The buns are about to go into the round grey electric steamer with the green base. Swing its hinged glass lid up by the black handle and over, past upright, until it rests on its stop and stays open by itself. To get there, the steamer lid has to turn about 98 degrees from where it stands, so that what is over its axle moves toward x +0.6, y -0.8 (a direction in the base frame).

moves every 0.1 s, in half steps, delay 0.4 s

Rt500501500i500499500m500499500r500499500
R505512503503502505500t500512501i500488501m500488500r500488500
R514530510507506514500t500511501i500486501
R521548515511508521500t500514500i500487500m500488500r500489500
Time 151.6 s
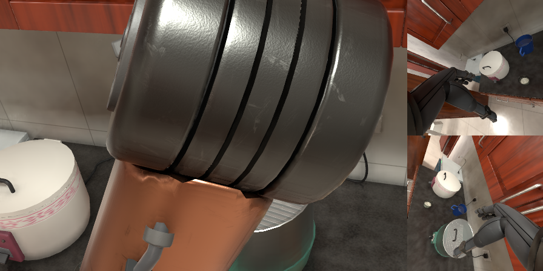C538 R479589391500600499456501590080t513490603i518589604m503590605r489590602e501527296 L398601381500600501544501410081t513510603i518411604m503411605r489410602e378524294

R526560519514510526500t500505500i500499500m500499500r500494500
R530566520518510529500t501518499i500491500m500495499r500494500
R532568520518512529500t500507500i500496500m500498500
R532570520517512531500t501518498i500488499m500494499r500498500
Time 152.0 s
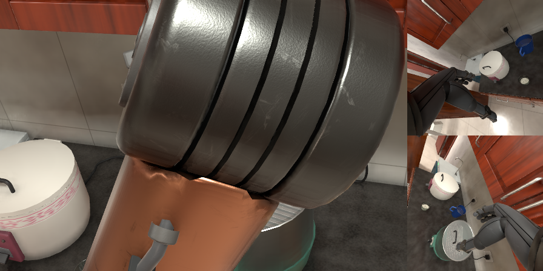C538 R481595393491600504459493591062t513502604i518575605m503578605r490578602e504528297 L398601381500600501544501410081t513510603i518411604m503411605r489410602e378524294

R532572520517512531500t499494500i500502500m500497500
R530574520515512530500
R528574519515512530500
R528574521515512530500t500495500
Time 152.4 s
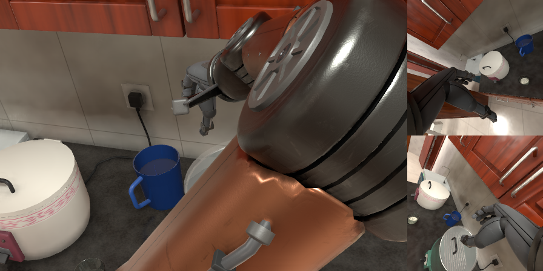C538 R486609398470594518471473592044t513515604i518568605m503574605r490573602e521541300 L398601381500600501544501410081t513510603i518411604m503411605r489410602e378524294

R528574521515512530500
R528574521517512531500
R528572521517512531500
R522562518514510526500
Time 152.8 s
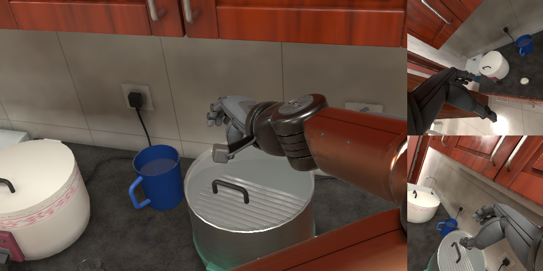C538 R492624403452582532487457589051t512508604i518571605m503572605r490573602e541571299 L398601381500600501544501410081t513510603i518411604m503411605r489410602e378524294

R514546512510508517500
R508534508507506512500e492554498
R509530506505504512500e496524507
R510530509507504514500e499512512
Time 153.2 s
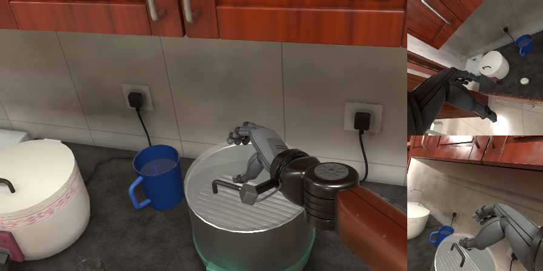C538 R497639408438565545504446584052t512507604i518571605m503572605r490573602e545607296 L398601381500600501544501410081t513510603i518411604m503411605r489410602e378524294

R515544516510506519500e500514527
R520560521514510526500e498520543
R519568525516514528500e496526552
R515564524514512526500e493524562
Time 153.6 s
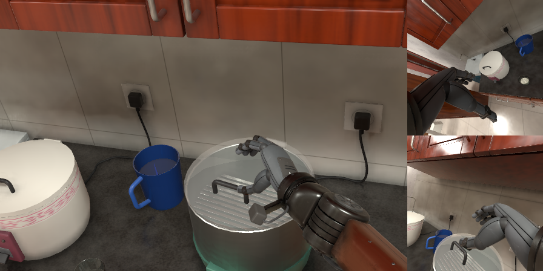C538 R498646410434556550513443581052t512507604i518572605m503572605r490573602e544615297 L398601381500600501544501410081t513510603i518411604m503411605r489410602e378524294

R509554521511510521500e492522560
R504542517510508517500e491516555
R500526510506504510500e493508537
Re498500518
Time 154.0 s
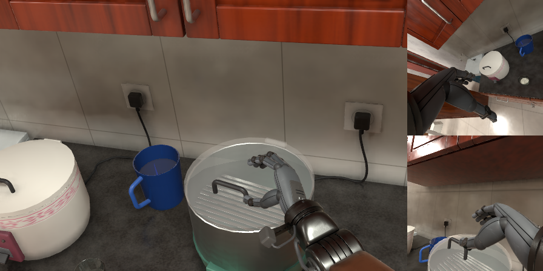C538 R502659415429536560531439573052t512507604i518572605m503572605r490573602e543620308 L398601381500600501544501410081t513510603i518411604m503411605r489410602e378523294

hold
R500498498500500500500
R500498500t500504500i500497500m500497500r500497500
R492504506500502500500t500506500i500496500m500495500r500495500e498504508
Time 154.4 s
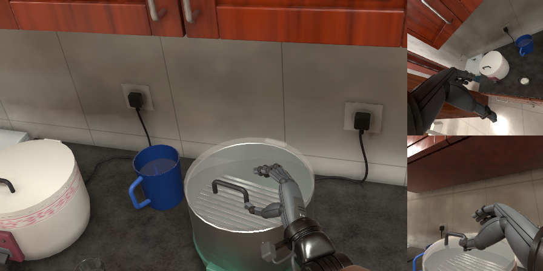C538 R502665418429528564538438569052t512507604i518572605m503572605r490573602e542621316 L398601381500600501544501410081t513510603i518411604m503411605r489410602e378523294

R481510512i500495500e495506519
R473514516500502500500t500505500i500495500m500495500r500495500e493506529
R470516522499502498500t500504500i500495500m500495500r500495500e492504535
R470516524t500504500i500495500r500495500e489506538
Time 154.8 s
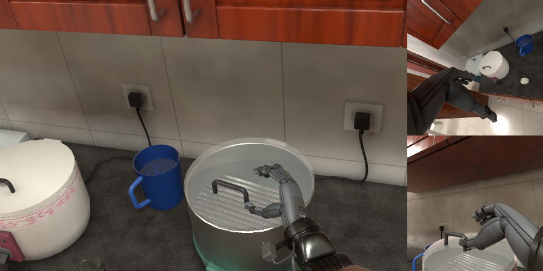C538 R502665418429527565539438569047t512510604i518569605m503569605r490570602e542622317 L398601381500600501544501410081t513510603i518411604m503411605r489410602e378524294

R470514522500502500500t500504500i500495500m500496500r500495500e489504538
R475510519i500494500m500496500r500495500e490502535
R482506516t500504500i500494500m500496500r500495500e492502525
R489504510t500504500i500494500m500496500r500495500
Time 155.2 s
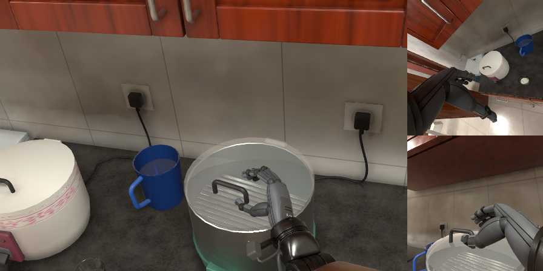C538 R496668423430528565539438569036t513515604i518563606m503564605r490564602e540623324 L398601381500600501544501410081t513510603i518411604m503411605r489410602e378524294

Rt500504500i500494500m500496500r500495500
Rt500504500i500494500m500496500r500495500
Rt500504500i500494499m500496500r500495500
Rt500504500i500494499m500496500r500495500
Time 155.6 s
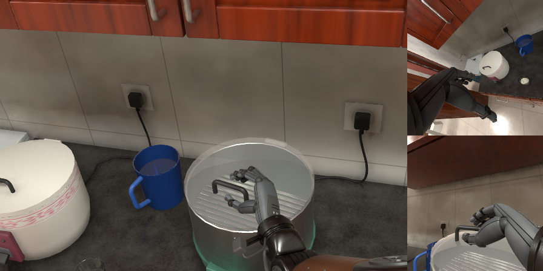C538 R492670426430528566540439568026t513519604i518556606m503559605r490558602e538624329 L398601381500600501544501410081t513510603i518411604m503411605r489410602e378524294

Rt500504500i500495500m500496500r500494500
Rt500504500i500496500m500496500r500494500
Rt500504500i500496500m500496500r500494500
Rt500505500i500500499m500496500r500494500
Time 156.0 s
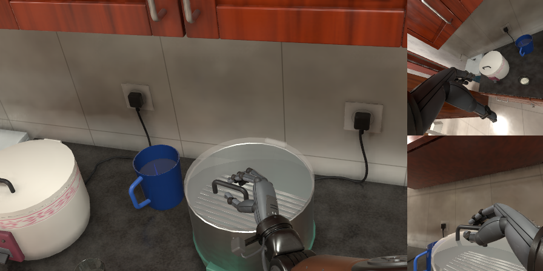C538 R492670426430528566540439568015t513524604i518549605m504554605r490552602e538624329 L398601381500600501544501410081t513510603i518411604m503411605r489410602e378524294

Rt500505500i500501500m500496500
Rt500505500i500501500m500501500
Rt500505500m500501500
Rt500503499i500498499m500498499
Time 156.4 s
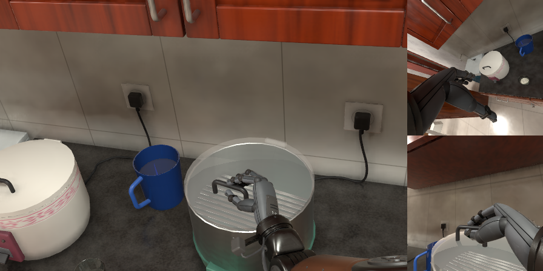C538 R492670426430528566540438568007t513528604i518546605m504550605r490545603e538624329 L398601381500600501544501410081t513510603i518411604m503411605r489410602e378524294

R500498500t500508497i500495498m500495498
Rt501511496i499493498m500494498
Ri499495498
Rt501511496m500494498r500499500
Ri500496499
R501492502498500500500t500511496i500496499
R503484505496500501500
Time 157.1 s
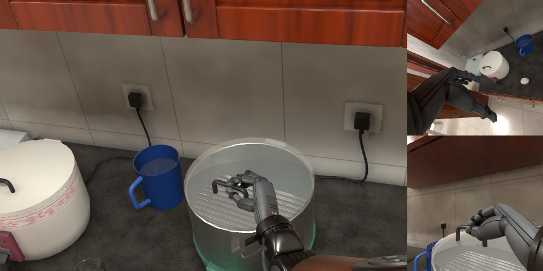C538 R492670426430528566540439568001t513533604i517544604m503549605r490542602e538624329 L398601381500600501544501410081t513510603i518411604m503411605r489410602e378524294

R506472508493500504500t500512495i500495498m501494498
R507464512490500506500t501514494
R508458516488500507500t501513494i499493497r500501500
R510452519488500507500t502512495e509450506
R512452519488500507500
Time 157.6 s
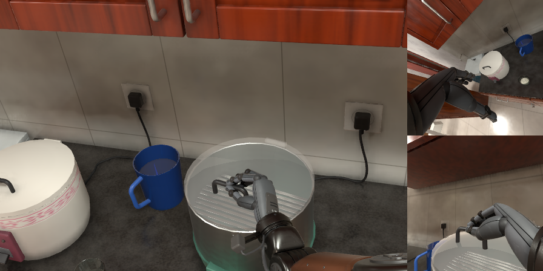C538 R492668427430529565540440570000t514534604i517543604m503545604r490541602e539621329 L398601381500600501544501410081t513510603i518411604m503411605r489410602e378524294

R507470514490500506500
R503490505
R500498500500500500500
Rt502509496i500493497
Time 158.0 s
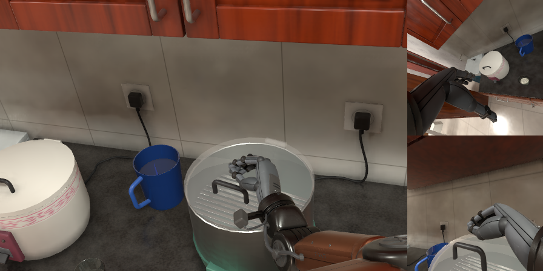C538 R494659430428531563543449574000t512538602i517544605m504543604r490542602e541611330 L398601381500600501544501410081t513510603i518411604m503411605r489410602e378524294

R499500498t501505497i500496498m500501500r500502500
R497502495t500492501i501508501m500510502r499511501
R494506490503500497500t500477502i501518502m500517502r499521501
R493508488505500495500t500472502i501521501m500520501r500522500
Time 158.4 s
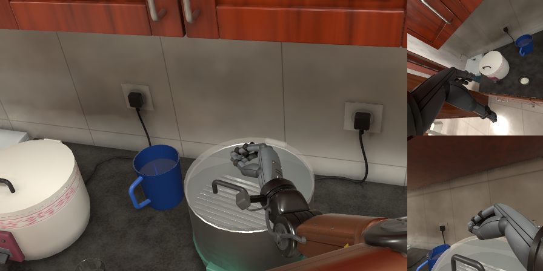C538 R495656431428532562544452576000t512538602i517544605m504543604r490542602e541609330 L398601381500600501544501410081t513510603i518411604m503411605r489410602e378524294

R493510486507500496500i500519500
R493512486507500496500m500511500r501509499
R492514484507500496500m500507500r500505499
R490514483507500496500
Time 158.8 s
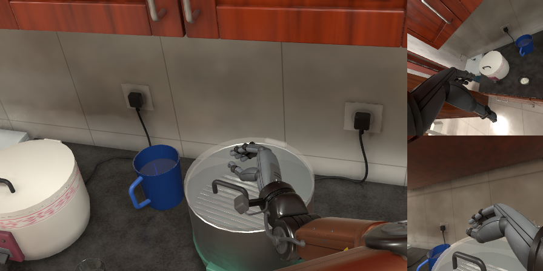C538 R494658430429532562543449575026t512520604i518559606m503558606r489561603e541611329 L398601381500600501544501410081t513510603i518411604m503411605r489410602e378524294

R491514486507500496500
R491514486507500496500
R493516488505502495500
R494516490505500497500
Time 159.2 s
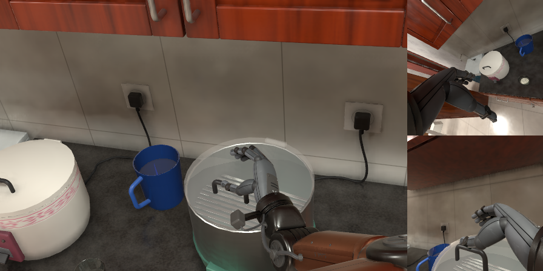C538 R492660427430531564541444572048t512509604i518570606m503570605r489570602e541615327 L398601381500600501544501410081t513510603i518411604m503411605r489410602e378524294

R496514491
R498512493502500499500
R497508497
hold
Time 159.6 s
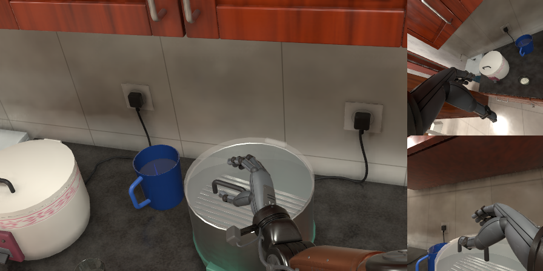C538 R491664424431530566540439569049t512508604i518570606m503570605r489570602e540619326 L398601381500600501544501410081t513510603i518411604m503411605r489410602e378524294

hold
R500500500
hold
R500502500t501506500i500496500m500495500r500495500
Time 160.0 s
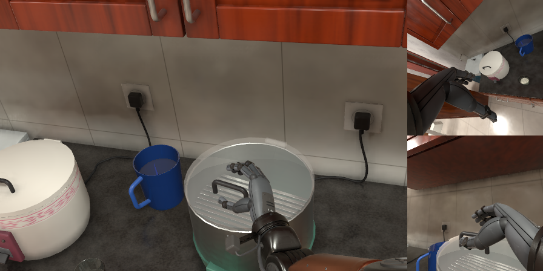C538 R490666423431530566539438568049t512508604i518570606m503570605r489570602e540620326 L398601381500600501544501410081t513510603i518411604m503411605r489410602e378524294

R501504502
R505508505t500506500i500496500m500495500r500495500
R506512510t500504500i500495500m500495500r500495500
R506514510t500504500i500495500m500494500r500495500
R506514510i500494500m500495500r500495500
R504512509t500504500i500494500m500494500r500495500
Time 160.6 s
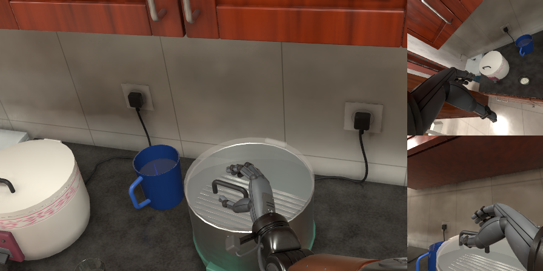C538 R491667424431530566539438568040t513514604i518566606m503565606r489565602e539621326 L398601381500600501544501410081t513510603i518411604m503411605r489410602e378524294

R504510507t500504500i500494500m500494500r500495500
R503508505t500504500i500494500m500494500r500495500
Rt500504500i500493500m500494500r500495500
Rt500504500i500493500m500494500r500495500
